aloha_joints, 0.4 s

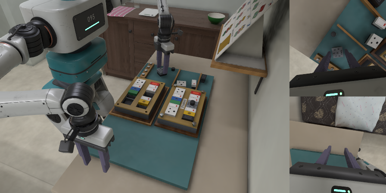R joints 80 79 -78 105 -91 92 -66, 409 -427 101, 0 0 -100, -100 -3 0, 56. L joints 111 52 -123 119 93 -70 112, 390 235 56, -1 0 -100, 75 -66 -1, 59. Torso joints 353. Base. Camera 683 -689 658, -30 71 -64, 92 39 0
[1.933, 0.906, -2.152, 2.079, 1.631, -1.218, 1.951, 0.46, 1.393, 1.374, -1.361, 1.833, -1.595, 1.610, -1.146, 0.44, 0.353, 0.000, 0.000, 0.000]

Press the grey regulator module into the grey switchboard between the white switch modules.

[1.920, 0.903, -2.156, 2.076, 1.618, -1.207, 1.954, 0.15, 1.393, 1.374, -1.361, 1.832, -1.595, 1.609, -1.146, 0.44, 0.353, 0.000, 0.000, 0.000]
